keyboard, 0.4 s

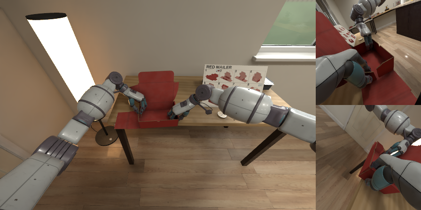R 132 599 514, 1 98 18, -100 2 -5, 10, tips 24 57 150, 30 87 154, 6 88 153. L -122 584 566, 10 98 -19, -99 10 -3, 0, tips 22 -48 152, 31 -65 154, 5 -66 154. Base. Head 0 43. Camera 1413, 0 68 73, 100 0 0

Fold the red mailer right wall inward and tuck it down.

R> d2 f2 q1 j5 x10 thumb -1 1 0 index -1 -2 0 middle 0 -2 0
